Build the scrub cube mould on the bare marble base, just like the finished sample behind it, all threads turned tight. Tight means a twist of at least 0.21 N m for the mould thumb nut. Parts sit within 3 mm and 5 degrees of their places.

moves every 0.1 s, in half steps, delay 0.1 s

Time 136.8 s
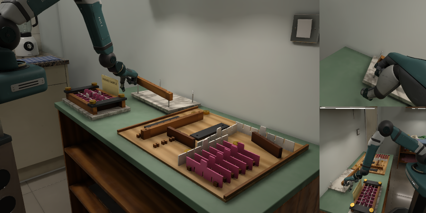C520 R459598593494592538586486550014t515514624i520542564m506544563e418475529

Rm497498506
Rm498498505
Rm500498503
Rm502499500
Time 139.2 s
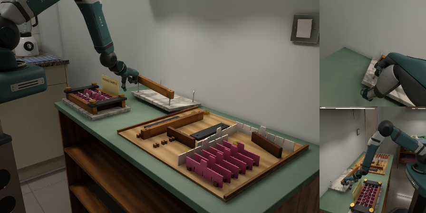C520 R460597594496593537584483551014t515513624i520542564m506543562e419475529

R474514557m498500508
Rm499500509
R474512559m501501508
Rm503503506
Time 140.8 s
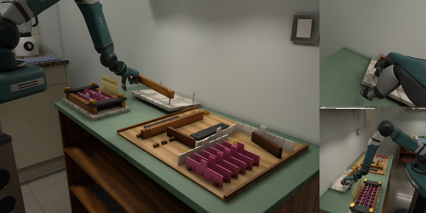C520 R461597594495592538585484550011t515513624i520542564m502538566e419475529

Rm504507502
hold
Rm503507502
R478514559m502506503
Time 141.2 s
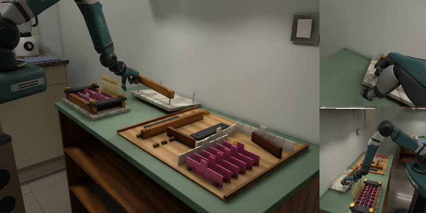C520 R460597594495592538585484550013t515514624i520542564m506541563e419475529

Rm500505504
R478514559m498502506
Rm497500508
Rm497500508
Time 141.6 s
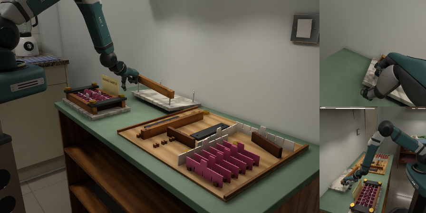C520 R460597594495592538585484550013t515514624i520542564m507542562e419475529

Rm497500509
hold
R476514563m499503507
Rm501505504
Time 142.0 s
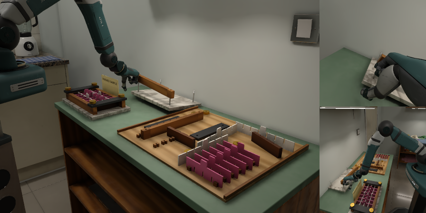C520 R461597594496592538585484550011t515514624i520542564m503537566e419475529

Rm503507503
R476514565m503507503
Rm503507503
R476516563m503506503
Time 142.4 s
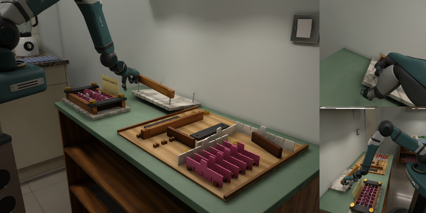C520 R461597594496592538585483550013t515514624i520542564m506541562e419475529

Rm502504505
Rm500502507
Rm497500508
Rm496500509
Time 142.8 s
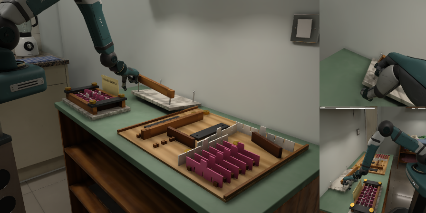C520 R461597594496592538585483550013t515513624i520542564m507541562e419475529

R474516559m497500509
Rm497501508
R470516560m499504506
R470516558m500506503
R470516558m503507503
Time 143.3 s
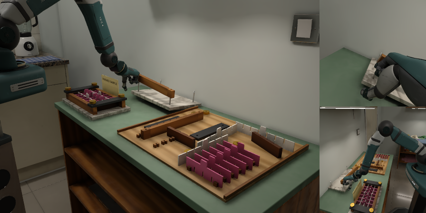C520 R461597594496593538585483551011t515514624i520542564m503538564e419475529

R470516556m503507503
Rm503507503
R473514552m503506504
Rm502503505
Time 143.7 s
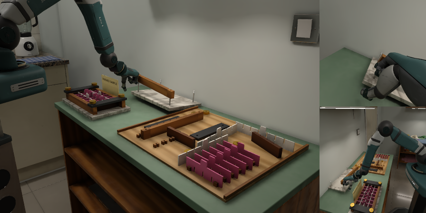C520 R460597594495592538585484550014t515514624i520542564m507543562e419475529

R475514551m500500508
R475512549m497499508
R475512547m497499507
R477510547m497499506
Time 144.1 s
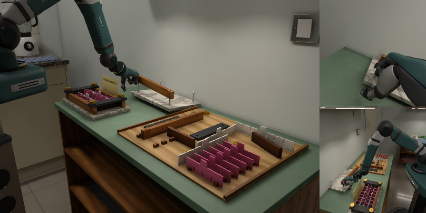C520 R460598594494592538585485550012t515514624i520542564m506540566e419475529

R475510547m497501504
Rm497502501
R480506539m498504498
R482504535m500503497
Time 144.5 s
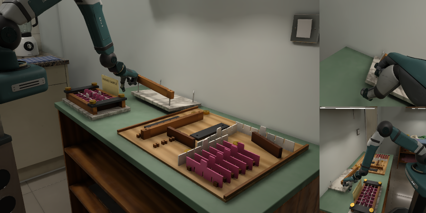C520 R458599595492593537586487550012t515513624i520542564m503540566e418475530

R482504531m502503496
Rm503502496
R486502525m504500497
Rm504498500
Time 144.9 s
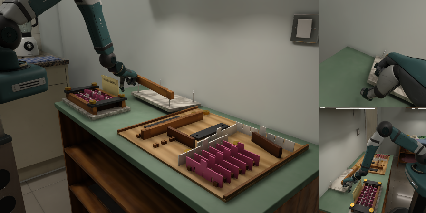C520 R457599596491593537585488551013t515514624i520542564m507543561e418475530

R491500521m502497503
R491500519m499498506
R491500517m496499508
R491500515m496501509
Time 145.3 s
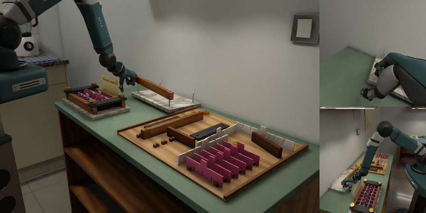C520 R456599596491593536585489551012t515514624i520542564m507539565e417475530

R493498516m497502506
R493496514m497503500
R495494512m498502495
R495496510494496502500m499501492
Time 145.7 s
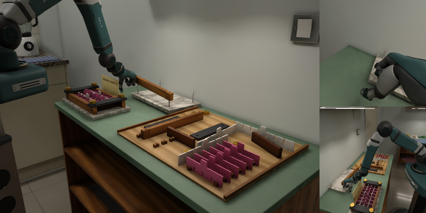C520 R456600595490593535585490551013t515514624i520542564m503541567e417475530

R497494510m502501492
R497494510m504500493
R496496506m504499497
R494498504m504498503
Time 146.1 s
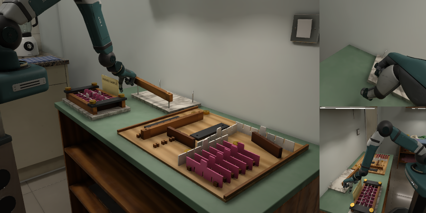C520 R456599595490594534585490552013t515514624i520542564m506541558e417474530

R492500502m502499509
R492500500m500499509
R494500496m497501508
R494498494m497501501
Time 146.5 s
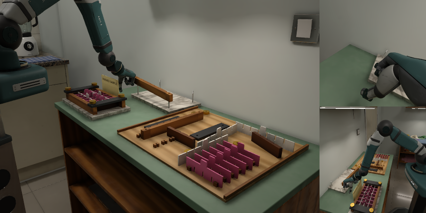C520 R455599595489594533584491553012t515513624i520542564m507539567e416473530

R494496494m498501498
R492494494m500500496
R493492492
R493490492
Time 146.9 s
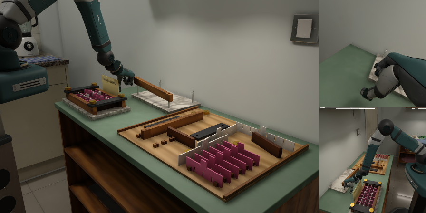C520 R453598593489594533584491553012t515514624i520542564m506540564e416472529

R493490492
R493492492
R494494494
hold
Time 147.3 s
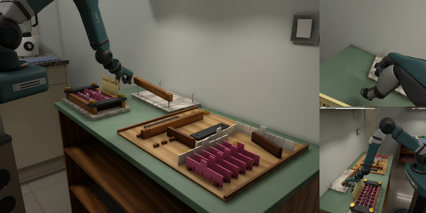C520 R452596592489594533584491553012t515514624i520542564m506540564e415470528

hold
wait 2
R504482498
R508464496
R512448495500500498500
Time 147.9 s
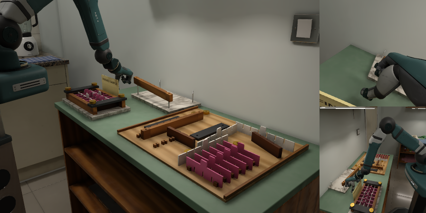C520 R452594591489594533584491553012t515514624i520542564m506540564e414467526

R516440493500502498500
R521436483502510502500
R526440472508518506500
R531450454515530513500
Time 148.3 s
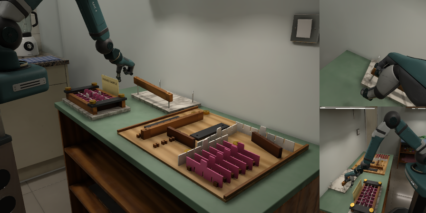C520 R456581589490593535587491549012t515513624i520542564m506540564e411459518

R536464440521540517500
R536474432525544520500
R536482430527546520500
R536486430529546520500
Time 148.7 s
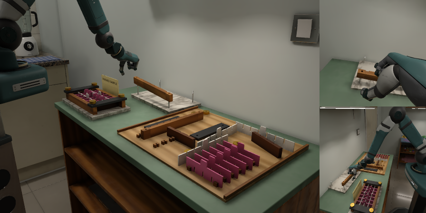C520 R463574577491585551598497522012t515514624i520542564m506540564e411454510

R536488430529546518500
R534488430531544518500
R534486430531544518500
R534488430531544516500
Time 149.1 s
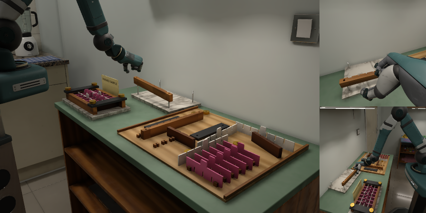C520 R470570564500571571599510490012t515514624i520542564m506540564e414452504

R534488430533544516500
R532488432533542516500
R530488438529538514500
R523492451523530509500
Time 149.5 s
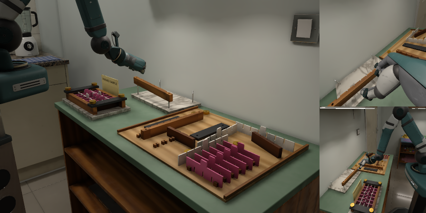C520 R477567551517554583590527464012t515514624i520542564m506540564e416451499

R516496465518520507500
R509498481510512503500
R504498492
hold
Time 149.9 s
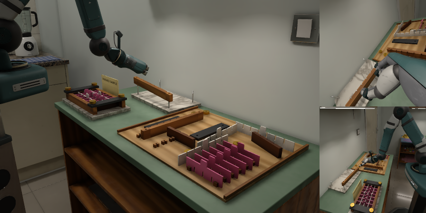C520 R480566545526545585583535456012t515514624i520542564m506540564e417451498

hold
Rt504484500m500498506
Rt504482501m500501509
Rt505483500m500501510
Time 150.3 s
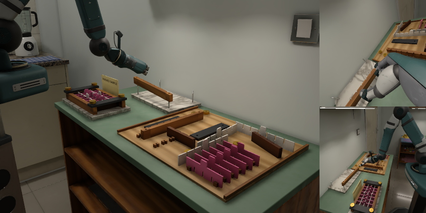C520 R480566545526545585583535456019t517506625i520542564m506538567e417451497

Rt508488499m500502510
Rt509490498m500503510
Rt510493498m499504510
Rt513496497m499505510
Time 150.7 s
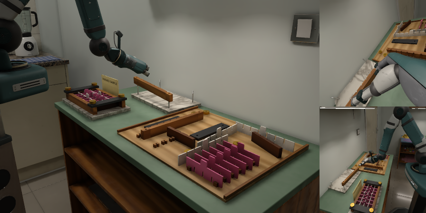C520 R480566545526545585583534456039t528488623i520542564m505542582e417451497

Rt514498497m500505510
Rt515499497m500506510
Rt513500497m500507510
Rt512500497m500508509
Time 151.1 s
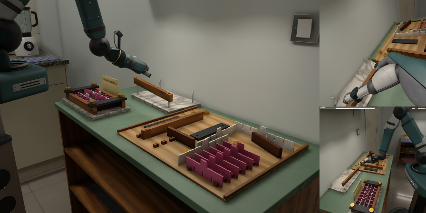C520 R480566545526545585583534456044t544486620i520542564m505548593e417451497

Rt512501496m500509509
Rt512501496m500510508
Rt513501495m500511508
Rt513501495m500512507
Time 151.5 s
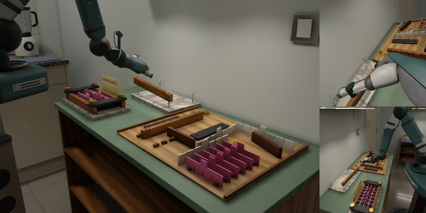C520 R480566545526545585583534456049t561487615i520542564m505561606e417451497

Rt513502494m500512506
Rt513502493m500513506
Rt513503493m500514505
Rt512503492m500514504
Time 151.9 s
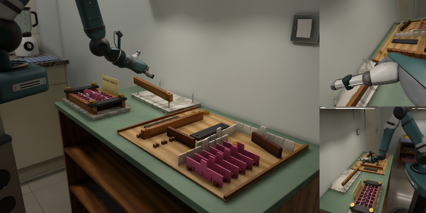C520 R480566545526545585583534456055t578489606i520542564m505577614e417451497

Rt512503491m500515503
Rt512504490m499515502
Rt511503491m499516501
Rt509503492m500516499
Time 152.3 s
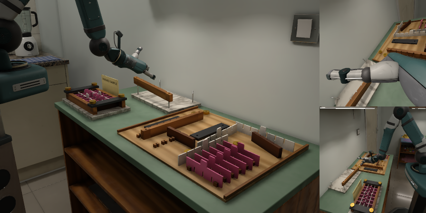C520 R480566545526545585583534456060t593494595i520542564m504596617e417451497

Rt508503492m500515498
Rt509505490m500512499
Rt509505490m500508500
Rt508504490m500506501
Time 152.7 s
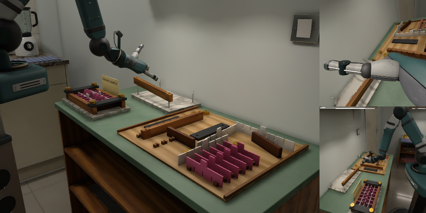C520 R480566545526545585583534456063t604499583i520542564m504613616e417451497

Rt507504490m500506501
Rt507505489m500506500
Rt507506488m500506500
Rt507507486m500506500
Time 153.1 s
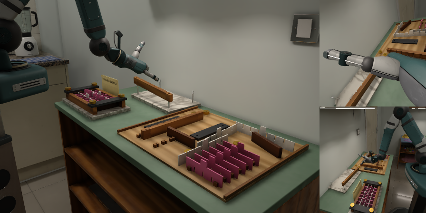C520 R480566545526545585583534456061t613505570i520542564m504621617e417451497

Rt506507486m500505500
Rt505507486m500505499
Rt504506487m500506499
Rt504506487
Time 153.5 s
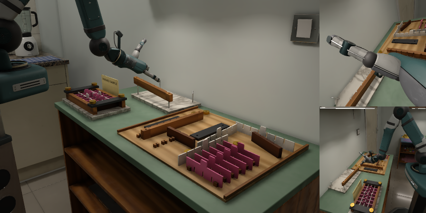C520 R480566545526545585583534456056t620514553i520542564m504628616e417451497

Rt503505489m500505499
Rm500505499
Rm500505498
Rm500505498
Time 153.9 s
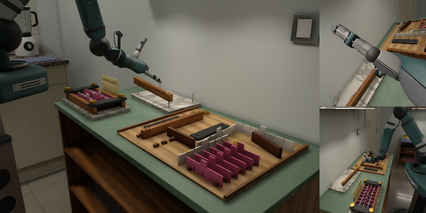C520 R480566545526545585583534456055t623518542i520542564m504635615e417451497

Rm500505498
Rm500505498
Rm500504498
Rm500506496
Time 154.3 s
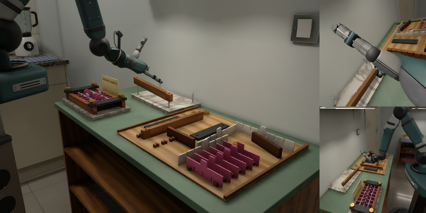C520 R480566545526545585583534456057t623519542i520542564m504641612e417451497

Rm500508493
Rm500508494
Rm500506495
Rm500504496
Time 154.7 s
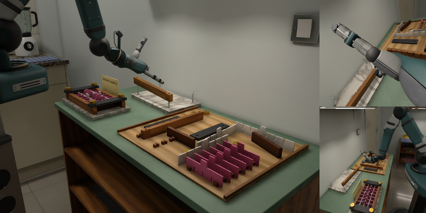C520 R480566545526545585583534456062t623519542i520542564m504650605e417451497

Rm500503497
hold
hold
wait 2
R500518502496496498500
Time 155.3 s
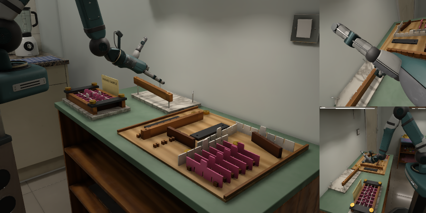C520 R480566545526545585583534456064t623519542i520542564m504654602e417451497

R498538506494494496500
R498558508492492494500
R497568510491490491500
R495574510489488489500
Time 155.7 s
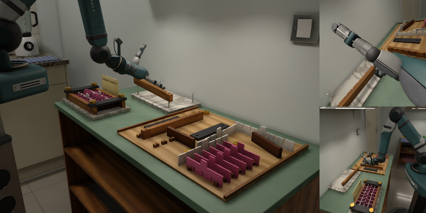C520 R480577546523549584587528460064t623519542i520542564m504654602e425459503

R495574512489488489500
R499570512491490491500
R503564512492492494500
R509552511
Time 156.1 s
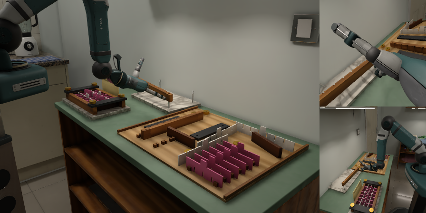C520 R479591549520554582592520465064t623519542i520542564m504654602e434472510

R513540511498498498500
R515530511
R513524509
R508514504
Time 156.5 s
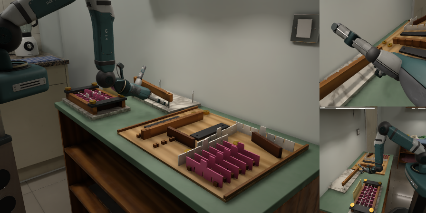C520 R482599551519554582592519466064t623519542i520542564m504654602e438480512

hold
hold
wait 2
R504500500
R508502502
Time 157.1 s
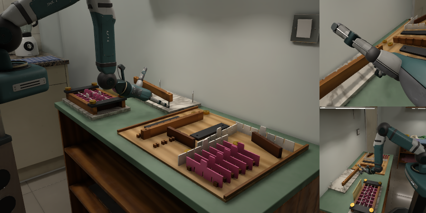C520 R483599551519554582592519466064t623519542i520542564m504654602e438480513

R510502505
R512500505
R512500503
R512500503
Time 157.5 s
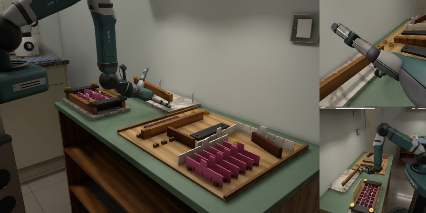C520 R485599552520554582592519466064t623519542i520542564m504654602e438481512

R512502503
R512502503
R512500503500502500500
R512500503
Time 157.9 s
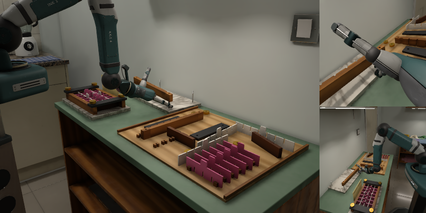C520 R487600553520554582592519465064t623519542i520542564m504654602e439481512

R512500505
R512502505
R510502503
R506504500
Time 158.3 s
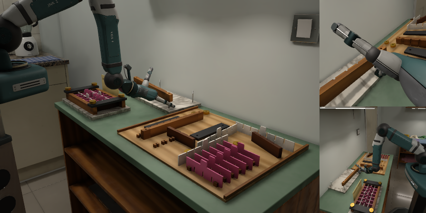C520 R490600554520554582592519465064t623519542i520542564m504654602e439482512

R502504500
R500504500
R500504500
R500504500
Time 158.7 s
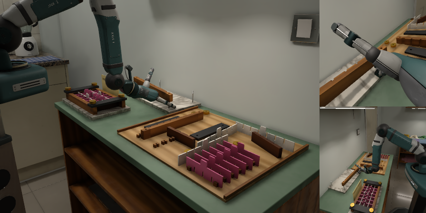C520 R490601554520554582592519465064t623519542i520542564m504654602e440483512

R500504500
hold
hold
Rm499499500
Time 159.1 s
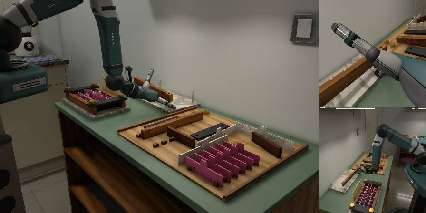C520 R490601554521554582592518465064t623519542i520542564m505654602e440483513

hold
R500500502500500502500m498499500
R500500502498500504500m498500501
R500498502498500506500m497498503
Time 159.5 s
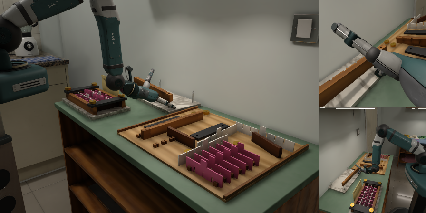C520 R490601554520555581592519465063t623519542i520542564m505653601e440483512

R502498502498500508500m497496506
R502500502498500506500m497497504
hold
R498502504m496501499
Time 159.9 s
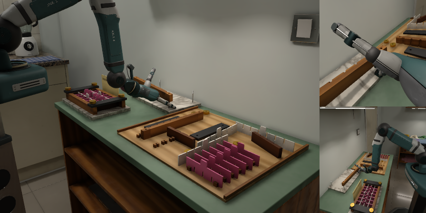C520 R491601553519557580591521464062t623519542i520542564m505651605e439481512

Rm496505493
hold
R498502506500500504500m495505493
Rm495505493
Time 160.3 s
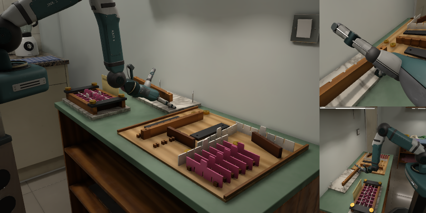C520 R491601554518557580591521464063t623519542i520542564m504653603e439481512

R498500504500500506500m495505493
R500500504498500506500m496505493
R500500504498500506500m496505493
Rm497505493
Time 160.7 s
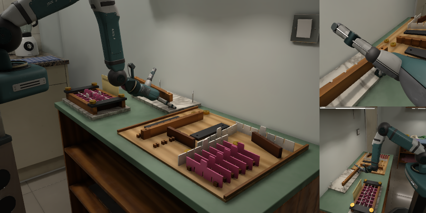C520 R491601554517559579590523464065t623519542i520542564m503656599e438480511

Rm498505493
Rm500504493
Rm502503495
Rm503502496
Rm503501499
R500498500500500502500m501497504
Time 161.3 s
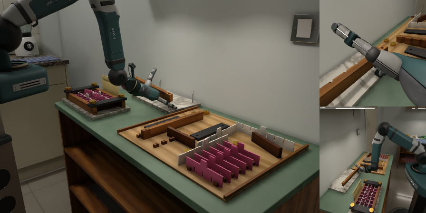C520 R490601554516559579590524464067t623519542i520542564m505660593e438480512

R500498500498500504500m499496505
R502496500498500504500m499494508
R502496502498500504500m499494507
Rm498491510
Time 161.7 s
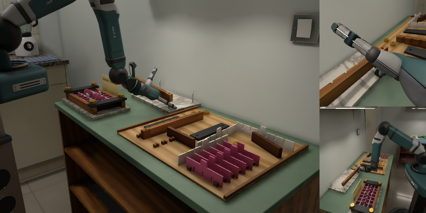C520 R491600554515561578589525463064t623519542i520542564m505655599e438478511

Rm497490511
Rm496491510
hold
Rm495495505
